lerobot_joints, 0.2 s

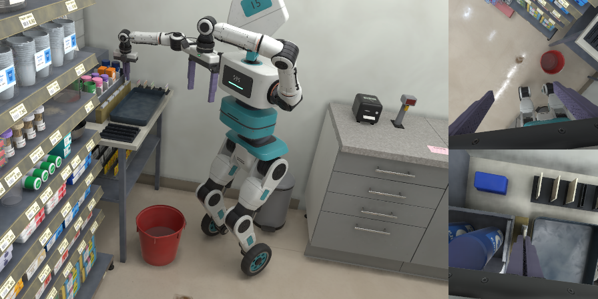R joints -51 102 37 39 -81 86 -87, 301 -786 113, -9 -10 -99, -70 71 0, 3. L joints 143 20 -114 80 -42 98 -128, 428 107 381, 0 0 -100, 0 -100 0, 128. Torso joints 326. Base. Camera 1307 1252 952, -59 -64 -49, -78 62 12
{"right_j1.pos": -51.4, "right_j2.pos": 101.8, "right_j3.pos": 36.5, "right_j4.pos": 39.4, "right_j5.pos": -81.3, "right_j6.pos": 86.1, "right_j7.pos": -87.2, "right_grip.pos": 2, "left_j1.pos": 142.6, "left_j2.pos": 20.3, "left_j3.pos": -113.5, "left_j4.pos": 79.5, "left_j5.pos": -42.3, "left_j6.pos": 98.3, "left_j7.pos": -127.7, "left_grip.pos": 100, "t1.pos": 325.6, "forward.pos": 0.0, "left.pos": 0.0, "turn_left.pos": 0.0}

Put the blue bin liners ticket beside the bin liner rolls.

{"right_j1.pos": -51.4, "right_j2.pos": 101.7, "right_j3.pos": 36.5, "right_j4.pos": 39.4, "right_j5.pos": -81.3, "right_j6.pos": 86.2, "right_j7.pos": -87.1, "right_grip.pos": 15, "left_j1.pos": 142.6, "left_j2.pos": 20.3, "left_j3.pos": -113.6, "left_j4.pos": 79.5, "left_j5.pos": -42.3, "left_j6.pos": 98.3, "left_j7.pos": -127.7, "left_grip.pos": 100, "t1.pos": 325.5, "forward.pos": 0.0, "left.pos": 0.0, "turn_left.pos": 0.0}
